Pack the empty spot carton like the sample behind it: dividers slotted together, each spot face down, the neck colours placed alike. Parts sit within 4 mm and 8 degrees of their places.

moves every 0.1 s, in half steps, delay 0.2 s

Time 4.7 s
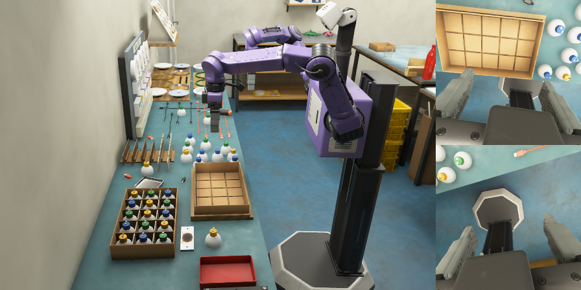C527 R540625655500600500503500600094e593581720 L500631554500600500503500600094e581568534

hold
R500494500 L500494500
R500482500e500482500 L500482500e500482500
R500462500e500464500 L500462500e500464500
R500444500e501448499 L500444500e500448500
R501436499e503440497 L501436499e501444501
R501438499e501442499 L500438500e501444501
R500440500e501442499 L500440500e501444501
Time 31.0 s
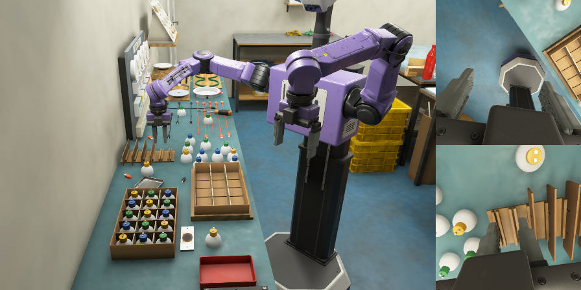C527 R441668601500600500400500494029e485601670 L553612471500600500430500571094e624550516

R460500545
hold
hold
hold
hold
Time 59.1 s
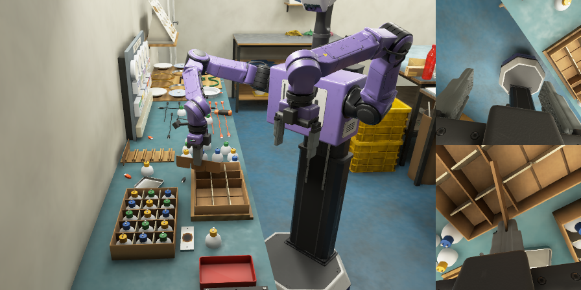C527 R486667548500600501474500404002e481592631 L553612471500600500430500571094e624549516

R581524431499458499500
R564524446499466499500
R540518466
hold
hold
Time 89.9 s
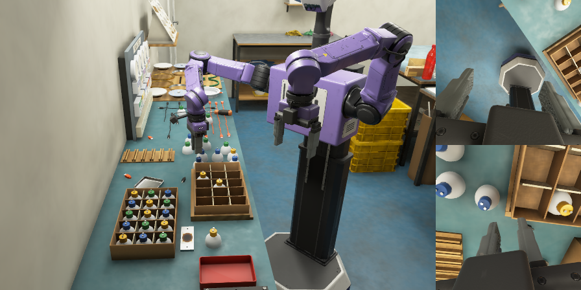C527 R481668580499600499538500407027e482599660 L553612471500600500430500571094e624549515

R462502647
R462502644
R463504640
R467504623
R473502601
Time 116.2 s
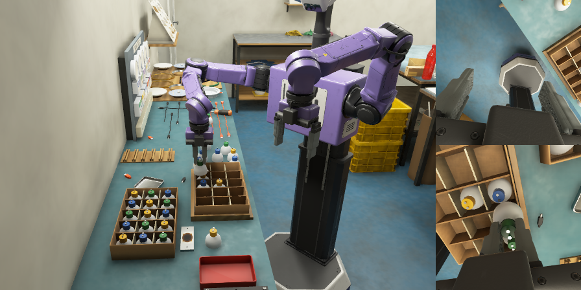C527 R487664543500600501400500500021e479600628 L553612471500600500430500571094e624549516

R515518418
hold
hold
R499500493
hold
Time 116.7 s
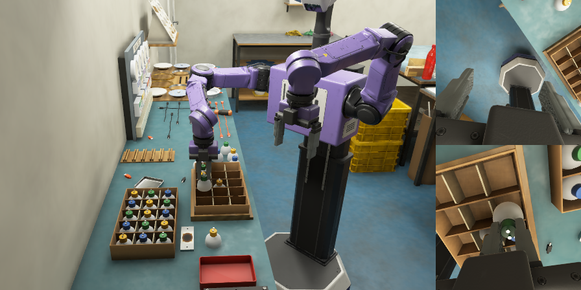C527 R490667525500600500400500500021e485603608 L553612471500600500430500571094e624549516

hold
R499514499
R497528500
R497538500
R497542500
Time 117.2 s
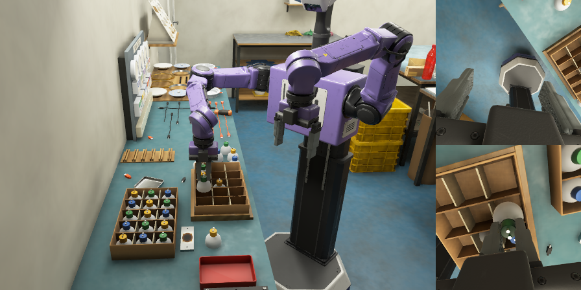C527 R490668524500600500400500500021e486603607 L553612471500600500430500571094e624549515

R500548500
R501552501e499530499
R501548501
R501540501
hold
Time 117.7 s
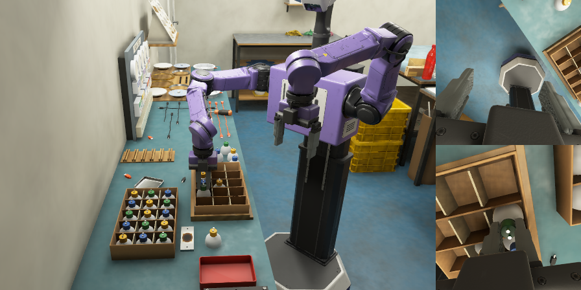C527 R490677524500600500400500500021e486607606 L553612471500600500430500571094e624549515

R500512500
R500504500
hold
hold
hold
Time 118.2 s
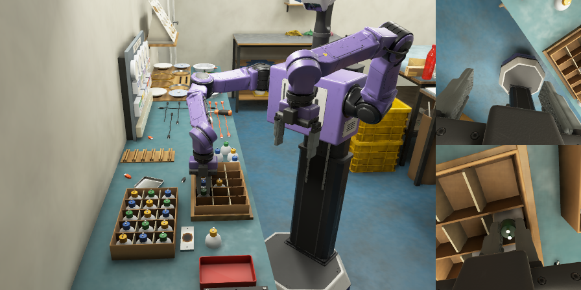C527 R490681524500600500400500500021e486610606 L553612471500600500430500571094e624549515

R500502500500500500510
R500502500500500500506
hold
hold
R500486500
R500462500
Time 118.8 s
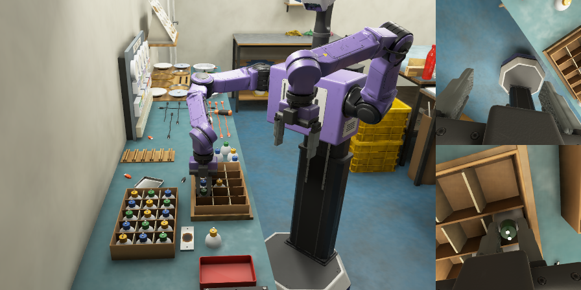C527 R490681524500600500400500500027e486610606 L553612471500600500430500571094e624549515

R490436512
R470418533e484460539
R448424562e475466567
R426442585e468482589
R411464601e469490599
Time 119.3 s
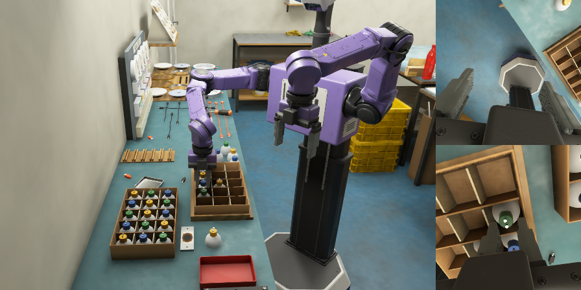C527 R489674525499600500400499500027e485605609 L553613471500600500430500571094e624549515

R405476609e473496604
R402482612e479502604
R402484612
R402484612
R405484612
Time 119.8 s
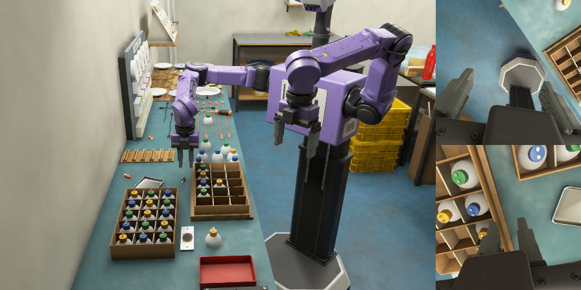C527 R472665545500600499400500500027e479603628 L553612471500600500430500571094e624549515

R412486603e501506578
R424488586e503508562
R447492563e503508541
R470494536
hold
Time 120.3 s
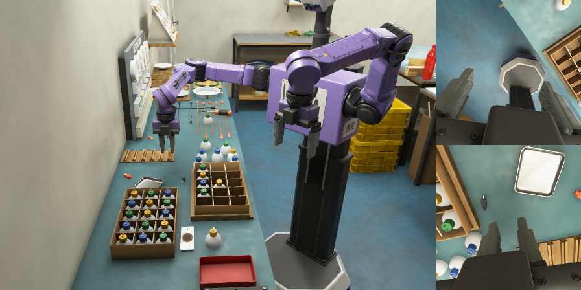C527 R453662566500600499400500500027e478603646 L553612471500600500430500571094e624549515

hold
hold
R500500500
hold
B499500494
B498500484
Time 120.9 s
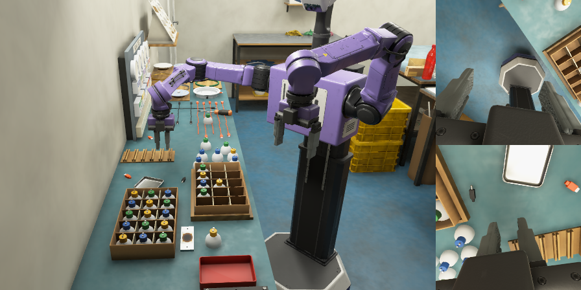C527 R449661570500600500400500500027e479604649 L553612471500600500430500571094e624549515

B496500472
R498500504 L498498504 B494500462
R498500504500502500500 L497498506 B492500452
R500500506 B491500443
B490501435
